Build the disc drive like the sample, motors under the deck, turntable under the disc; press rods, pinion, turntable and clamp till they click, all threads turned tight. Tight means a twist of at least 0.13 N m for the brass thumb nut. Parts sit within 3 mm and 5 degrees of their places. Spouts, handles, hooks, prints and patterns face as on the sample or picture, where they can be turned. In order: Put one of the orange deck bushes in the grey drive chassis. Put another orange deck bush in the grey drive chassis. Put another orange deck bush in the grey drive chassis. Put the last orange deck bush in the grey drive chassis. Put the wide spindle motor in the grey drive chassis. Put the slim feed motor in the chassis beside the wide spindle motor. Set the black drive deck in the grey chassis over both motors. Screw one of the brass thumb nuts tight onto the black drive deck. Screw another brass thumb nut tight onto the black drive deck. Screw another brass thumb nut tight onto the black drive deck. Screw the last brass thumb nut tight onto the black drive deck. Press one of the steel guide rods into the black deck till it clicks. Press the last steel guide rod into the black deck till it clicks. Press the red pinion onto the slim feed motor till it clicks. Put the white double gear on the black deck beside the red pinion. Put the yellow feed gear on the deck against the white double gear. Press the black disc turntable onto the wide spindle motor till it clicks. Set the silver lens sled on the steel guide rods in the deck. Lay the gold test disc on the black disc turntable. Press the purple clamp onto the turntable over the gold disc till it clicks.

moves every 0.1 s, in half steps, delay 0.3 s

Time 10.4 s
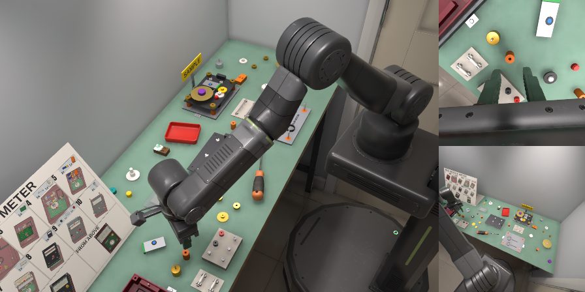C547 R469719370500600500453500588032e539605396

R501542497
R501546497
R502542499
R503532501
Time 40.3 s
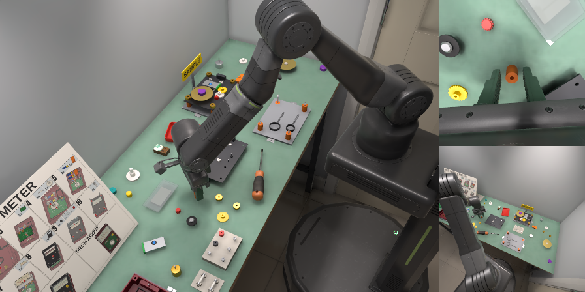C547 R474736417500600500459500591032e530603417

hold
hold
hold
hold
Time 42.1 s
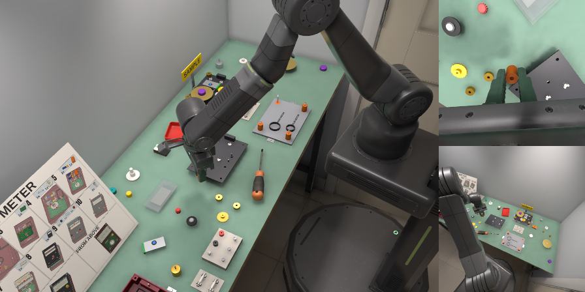C547 R481721427499600500460500592017e542589427

R573498598
R574498600
R572500601
R569500600
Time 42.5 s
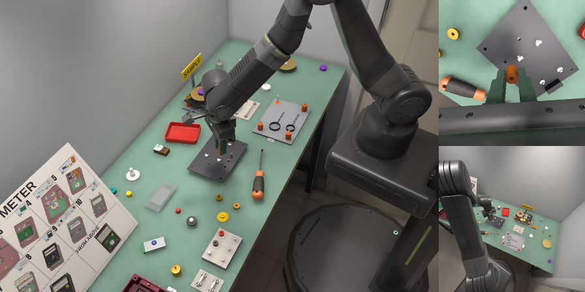C547 R497719448500600500460500592017e548583439

R571498599
R571498599
R572500601
R572500601
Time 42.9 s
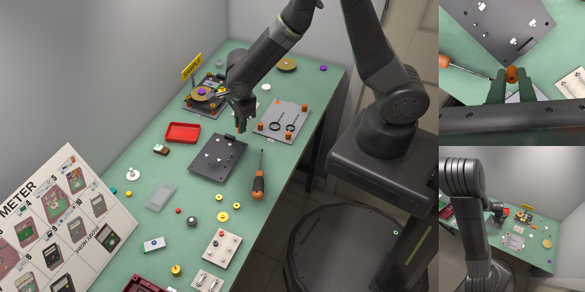C547 R512719470499600499460500592017e554580451

R571498599
R567500596
R563502592
R554506578
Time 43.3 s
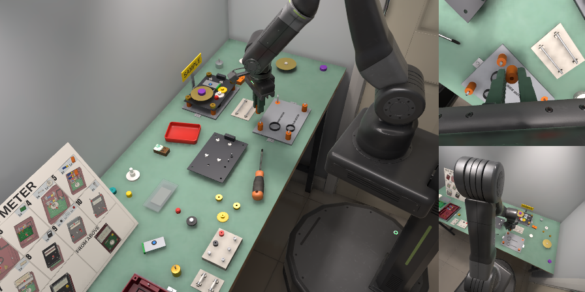C547 R528719492499600499460500592017e560578465

R542508562
R528510540
R515512522
R506508508
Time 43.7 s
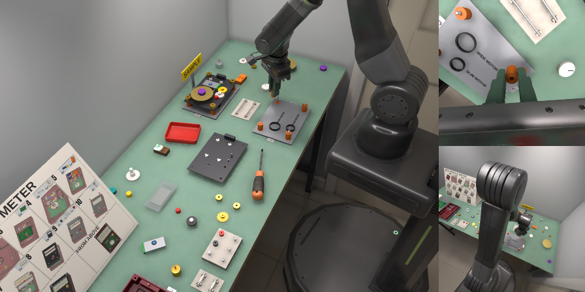C547 R541720511499600499460500592017e564579476

hold
hold
hold
hold
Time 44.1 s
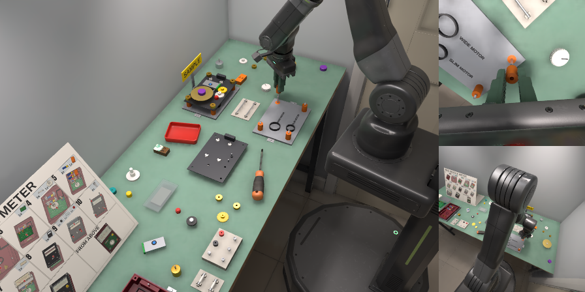C547 R544722515500600500460500592017e564581479

hold
R501498497
hold
R501500497
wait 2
R500506500
R499514498
R499514498
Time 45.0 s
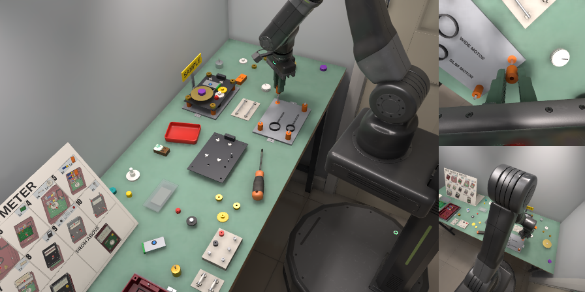C547 R544722515500600500460500592017e564581479

R502512499
R502520499
R502530499
R502532499
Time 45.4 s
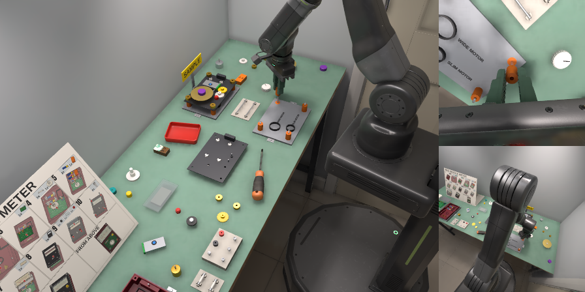C547 R543725515500600500460500592017e561582480

R502532499
R501526497
R501516497
hold
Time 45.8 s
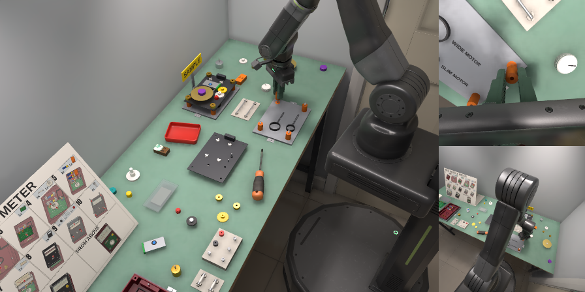C547 R543731515500600500460500592017e556587484

hold
R502502499500500500510
R502502499500500500508
hold
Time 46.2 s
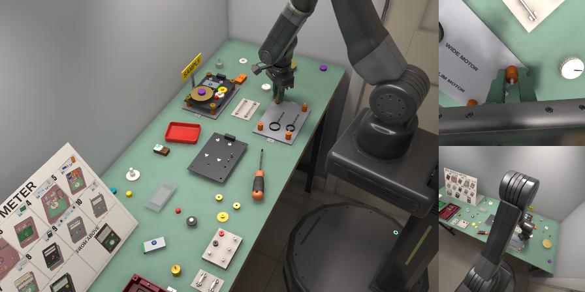C547 R543734515500600500460500592017e555589485

hold
hold
hold
R501482497
R500466500
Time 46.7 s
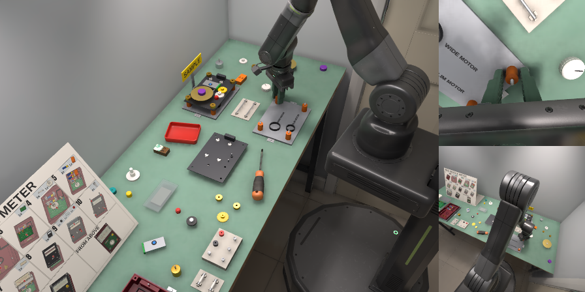C547 R543735515500600500460500592025e555589485

R496448506
R486440518500502500500
R463450544498510501500
R438468571499516503521
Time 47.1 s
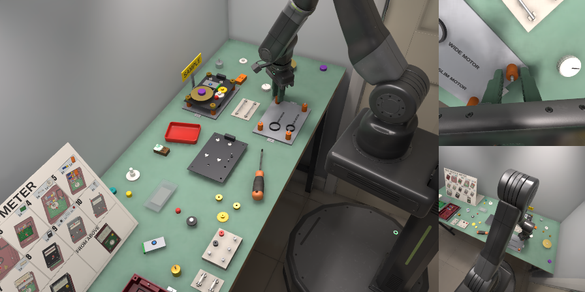C547 R543730515500600500460500592025e559585482

R424484587499520503500
R420492593499524503500
R419496596500526504500
R420498593500528504500
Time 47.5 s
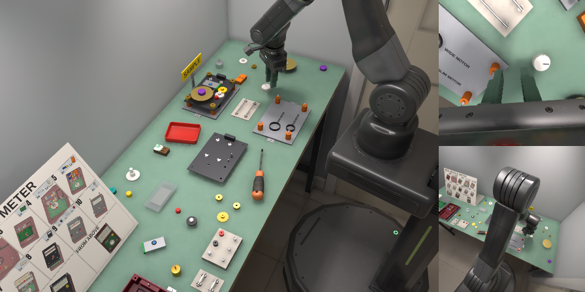C547 R533720527498600500468500595025e560585485

R420498593500528504500
R420500593500526504500
R422500592502526504500
R424502589502526504500
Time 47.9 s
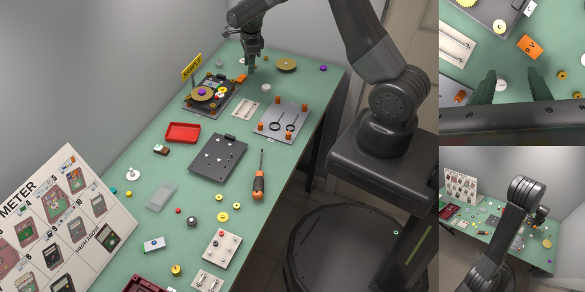C547 R515720548496600499488501599046e552597495

R436504574503522505500
R450508559503518505500
R469508537502510504500
R483510519501504502500
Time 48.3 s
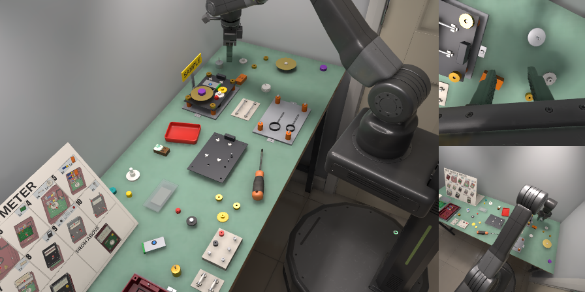C547 R498721568494600500508501600046e545612505

hold
R500500500
hold
hold
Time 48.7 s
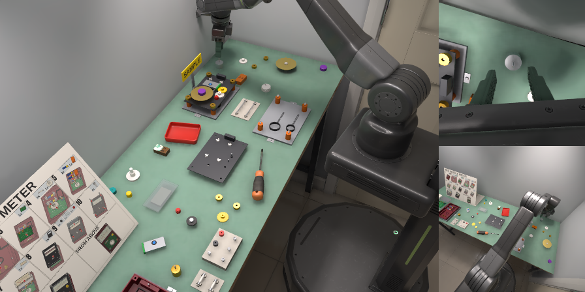C547 R492723575492600501515500599046e542618508

R499510498
R499522498
R501532497
R502538499
